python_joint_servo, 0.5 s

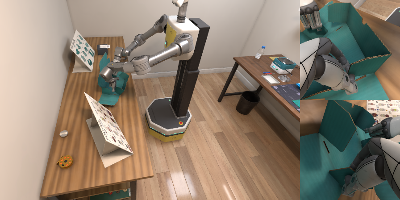R joints 29 40 -48 110 48 -50 -39, 608 -106 42, 46 1 -89, 2 100 2, 0, tips 18 40 122, 20 54 121, 7 49 68, -11 46 60. L joints 76 41 -94 84 114 -52 -62, 624 128 47, 0 21 -98, 29 94 20, 0, tips 19 -44 121, 20 -58 123, 7 -48 68, -11 -46 60. Torso joints 743. Base. Camera 661 1278 1022, -22 -69 -69, -97 25 6
right.servo_j([0.508, 0.698, -0.845, 1.926, 0.830, -0.872, -0.684])
right.gripper.move(0.000)
right.move_thumb(0.018, 0.040, 0.122)
right.move_index(0.020, 0.054, 0.121)
right.move_middle(0.007, 0.049, 0.068)
right.move_ring(-0.011, 0.046, 0.060)
left.servo_j([1.331, 0.713, -1.638, 1.458, 1.994, -0.911, -1.080])
left.gripper.move(0.000)
left.move_thumb(0.019, -0.044, 0.121)
left.move_index(0.020, -0.058, 0.123)
left.move_middle(0.007, -0.048, 0.068)
left.move_ring(-0.011, -0.046, 0.060)
torso.move(0.743)
base.move(0.000, 0.000, 0.000)

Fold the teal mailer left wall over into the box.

right.servo_j([0.507, 0.695, -0.850, 1.914, 0.838, -0.866, -0.694])
right.move_thumb(0.021, 0.068, 0.107)
right.move_index(0.025, 0.033, 0.106)
left.servo_j([1.310, 0.665, -1.632, 1.375, 1.992, -0.931, -1.104])
left.move_thumb(0.023, -0.071, 0.107)
left.move_index(0.025, -0.033, 0.105)
left.move_middle(0.007, -0.049, 0.068)
left.move_ring(-0.011, -0.046, 0.061)
